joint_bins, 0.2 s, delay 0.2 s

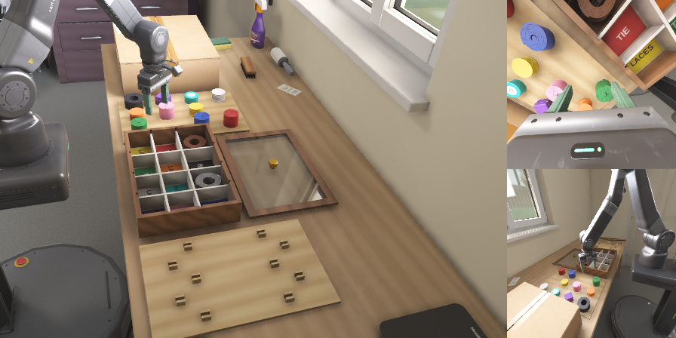R joints -36 42 103 -1 35 81, 441 189 114, 1 -1 -100, -70 -71 0, 73. Torso joints 481. Base. Camera 290 -1059 853, 29 73 -62, 95 -31 8

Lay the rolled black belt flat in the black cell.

107 134 115 129 135 147 170 128 128 128 128
